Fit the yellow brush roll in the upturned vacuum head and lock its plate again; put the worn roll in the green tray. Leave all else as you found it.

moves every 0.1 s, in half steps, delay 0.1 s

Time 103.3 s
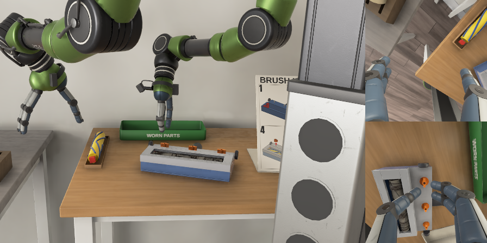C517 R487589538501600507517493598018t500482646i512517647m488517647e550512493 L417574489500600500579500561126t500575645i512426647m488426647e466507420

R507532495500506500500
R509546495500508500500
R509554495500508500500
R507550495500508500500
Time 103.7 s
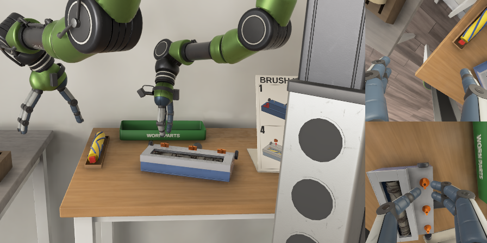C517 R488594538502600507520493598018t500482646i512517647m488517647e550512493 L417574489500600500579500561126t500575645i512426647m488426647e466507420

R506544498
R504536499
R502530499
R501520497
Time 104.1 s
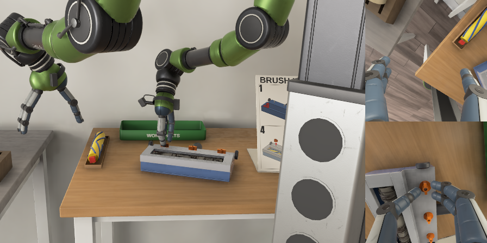C517 R489601537502600507523493597018t500482646i512517647m488517647e549511494 L417574489500600500579500561126t500575645i512426647m488426647e466507420

hold
hold
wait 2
Rt500505500i500495500m500495500
hold
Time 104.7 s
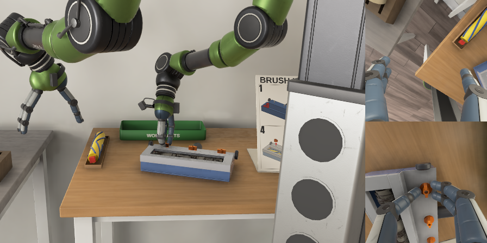C517 R488603537502600507523493597018t500482646i512517647m488517647e548511495 L417574489500600500579500561126t500575645i512426647m488426647e466507420

Rt500505500i500495500m500495500
Rt500506500i500495500m500495500
Rt500506499i500495500m500495500
Rt500507499i500500499m500500499
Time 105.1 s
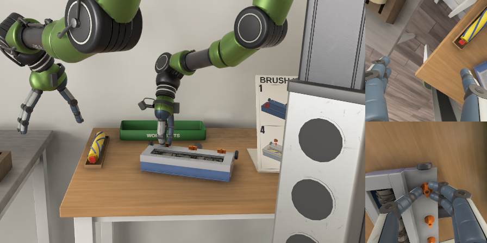C517 R488603537502600507523493597010t500485646i512512647m488512647e548511495 L417574489500600500579500561126t500575645i512426647m488426647e466507420

Rt500508499i500500499m500500499
Rt500504498i500495498m500495498
Rt500511494i500488496m500487496
R503502501t500518490i500482493m500482493
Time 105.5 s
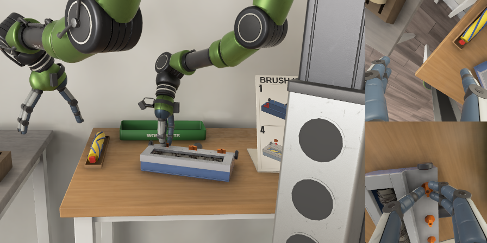C517 R488603537502600507523493597006t500490646i512512647m488512647e548511495 L417574489500600500579500561126t500575645i512426647m488426647e466507420

R502502499500494500500t500521488i500481492m500482492
R502502499500486500500t500522488i500483492m500484493
R502500499500470500500
R504500499500454500500t500521489i500483493
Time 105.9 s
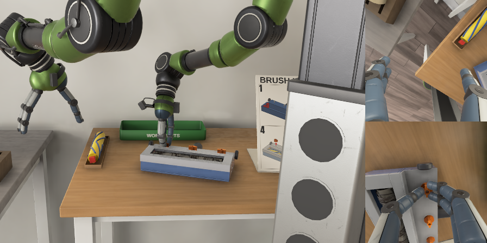C517 R488603537502600507521493598004t500489645i512510646m488510646e548510495 L417574489500600500579500561126t500575645i512426647m488426647e466507420

R504500499500432500500
R504500499500410500500
R504500499500394500500
R502500499500386500500
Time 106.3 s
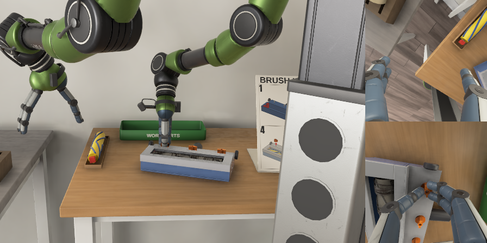C517 R489603537499600507491493599004t500489646i512510647m488510646e545509497 L417574489500600500579500561126t500575645i512426647m488426647e466507420

R502500499502382499500
R502500499502380499500
R503500501502380499500
R501500502500378500500
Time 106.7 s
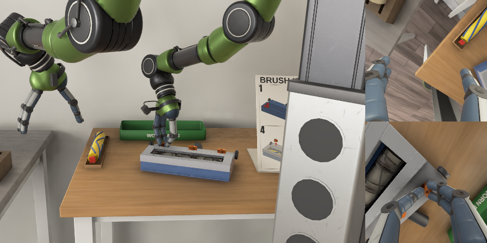C517 R489602537495600506436493577004t500489646i512510647m488509646e540508498 L417574489500600500579500561126t500575645i512426647m488426647e466507420

R501500502500378500500
R501500502500378500500
R500500500502380499500
R500500500502380499500
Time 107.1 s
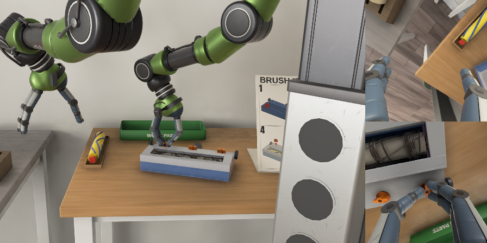C517 R489602538493600501403493525004t500489646i512510647m488509646e539508496 L417574489500600500579500561126t500575645i512426647m488426647e466507420

R500500500503380501500
R500500500503378501500
R500500500503378501500
R500500500502378499500
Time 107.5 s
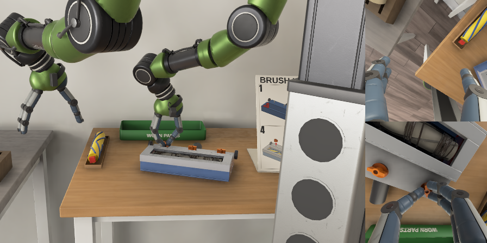C517 R489602538493600497407493464004t500489646i512510647m488509646e543510491 L417574489500600500579500561126t500575645i512426647m488426647e466507420

R499500498500378500500
R499500498500378500500
R499500498501380502500
R501500497501380502500
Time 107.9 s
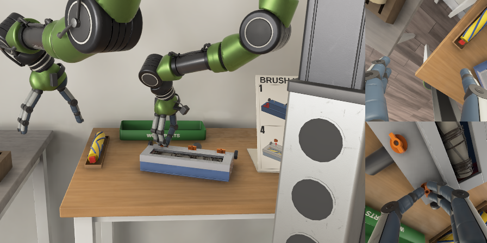C517 R489602538497600493447493416004t500489646i512510647m488509646e550513486 L417574489500600500579500561126t500575645i512426647m488426647e466507420

R501496497501388502500
R502494499501404502500
R502488499503428501500
R502480499503450501500
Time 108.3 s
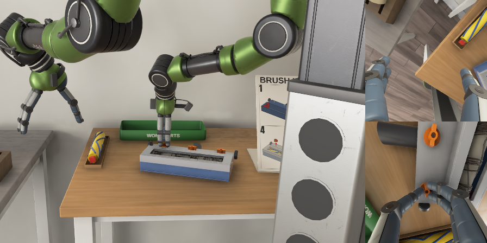C517 R488602538501600492503492400004t500488646i512509647m488509646e557514482 L417574489500600500579500561126t500575645i512426647m488426647e466507420

R501470496503474501500
R498460488501498502500
R487462464499528503500
R475474430498558501500
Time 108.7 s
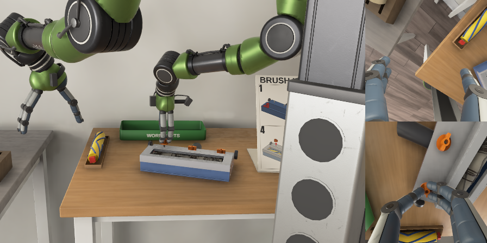C517 R488598538502600494523493403004t500488646i512509647m488509646e561515479 L417574489500600500579500561126t500575645i512426647m488426647e466507420

R461486397500584500500
R451494373500602500500t500522488
R445496358500614500500
R443498353499618498500
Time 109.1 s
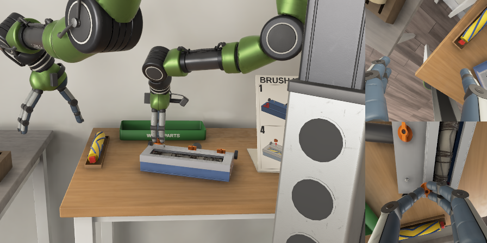C517 R483595525499600493487493401004t500489646i512509647m488509646e559515479 L417574489500600500579500561126t500575645i512426647m488426647e466507420

R444498350499620498500
R448500353499620498500
R454512372499614498500
R467534401499604496500
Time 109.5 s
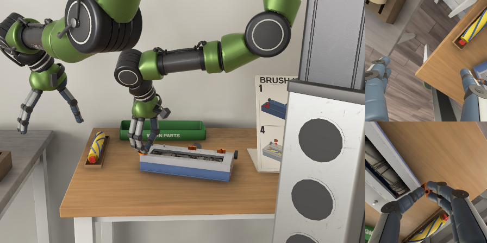C517 R474595503494600495432492427004t500489646i512509647m488509646e547513478 L417574489500600500579500561126t500575645i512426647m488426647e466507420

R482554436497592497500
R492572465497582497500
R499572485497570499500
R501566496498556501500
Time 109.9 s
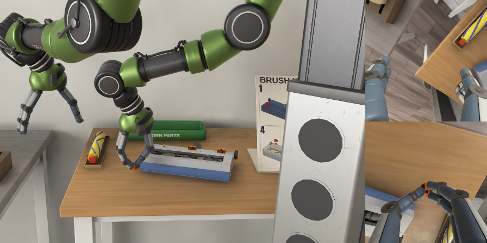C517 R469602490493600499405493470004t500489646i512509647m488509646e535509478 L417574489500600500579500561126t500575645i512426647m488426647e466507420

R504546499498540501500
R504528499
hold
hold
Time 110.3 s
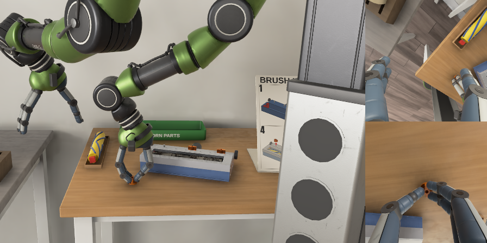C517 R469611490493600500400493495004t500489646i512509647m488509646e527505480 L417574489500600500579500561126t500575645i512426647m488426647e466507420

hold
hold
hold
Rt500512495i500492497m500492497
R502500499t500500501i500499500m500499500
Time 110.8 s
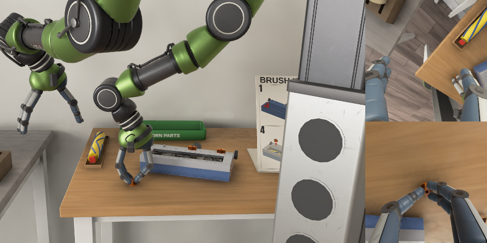C517 R469611490493600500400493497004t500489645i512509647m488509646e526505480 L417574489500600500579500561126t500575645i512426647m488426647e466507420

Rt500498500i500502500m500502500
Rt500497500i500503500m500503500
Rt500496499i500504499m500504499
R502498499t500494500i500506500m500505500
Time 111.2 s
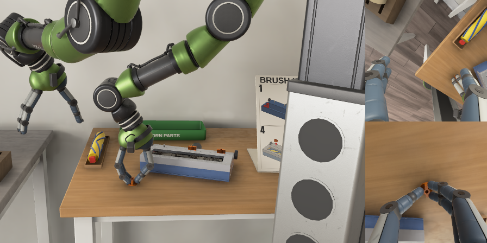C517 R469611490493600500400493497008t500487646i512512647m488512647e526505480 L417574489500600500579500561126t500575645i512426647m488426647e466507420

Rt500494500
Rt500497500
hold
Rt500501500m500501500
R502488499500502500500
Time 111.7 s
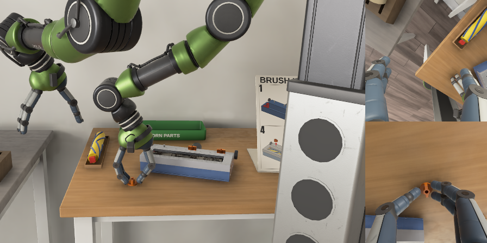C517 R469611490493600500400493497019t500481645i512517647m488516647e526505480 L417574489500600500579500561126t500575645i512426647m488426647e466507420

R502470499500504500500
R503442501500522500500
R508414504501548502500
R524406519499576504500
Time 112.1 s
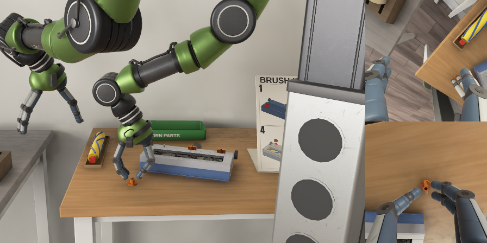C517 R469606490493600500400493502018t500482645i512517647m488517647e529506480 L417574489501600500579499561126t500575645i512426647m488426647e466507420

R548420545500596511500
R574446571500608511500
R592472592499612504500
R603486604497614499500
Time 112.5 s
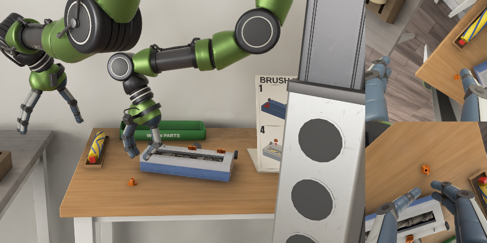C517 R475595497489599505413489548018t500482645i512517647m488517647e544512481 L417574489501600500579499561126t500575645i512426647m488426647e466507420

R607494610495612493500
R607498610495610491500
R607500610495610493500
R603500605497606497500
